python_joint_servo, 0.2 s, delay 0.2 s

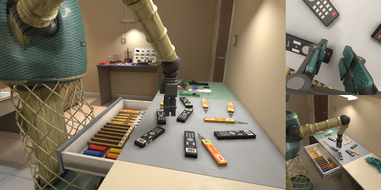R joints 113 33 33 105 -78 -43 49, 709 -221 878, 0 2 -100, 14 -99 -1, 37. Torso joints 761. Base. Camera 677 -1004 1214, -12 94 -31, 99 12 -1
arm.servo_j([1.966, 0.572, 0.568, 1.830, -1.355, -0.743, 0.847])
arm.gripper.move(0.037)
torso.move(0.761)
base.move(0.000, 0.000, 0.000)

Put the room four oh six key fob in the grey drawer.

arm.servo_j([1.954, 0.613, 0.532, 1.653, -1.212, -0.767, 1.158])
